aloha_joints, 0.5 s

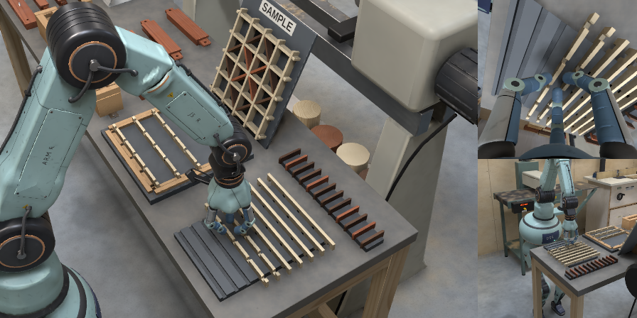R joints 10 15 123 3 33 -13, 367 -71 51, 0 0 -100, 100 0 0, 20, tips 0 -18 147, 16 9 146, -16 9 147. Torso joints 244. Base. Camera -65 -781 1092, 38 59 -71, 84 -55 -1
[0.181, 0.263, 2.151, 0.055, 0.572, -0.220, 0.14, 0.000, -0.018, 0.147, 0.016, 0.009, 0.146, -0.016, 0.009, 0.147, 0.244, 0.000, 0.000, 0.000]

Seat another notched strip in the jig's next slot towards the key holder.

[0.181, 0.284, 2.155, 0.054, 0.546, -0.219, 0.14, 0.000, -0.018, 0.147, 0.015, 0.009, 0.146, -0.016, 0.009, 0.146, 0.244, 0.000, 0.000, 0.000]
